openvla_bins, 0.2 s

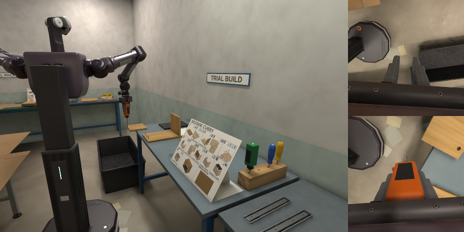R -418 -50 1563, 0 97 24, 57 -20 80, 42. L -1065 -170 1484, 0 97 24, -18 -24 96, 22. Base. Camera 556, 0 -97 -24

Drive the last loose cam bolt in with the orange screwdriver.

160 128 115 128 128 128 74 129 128 128 128 128 128 52 128 128 128
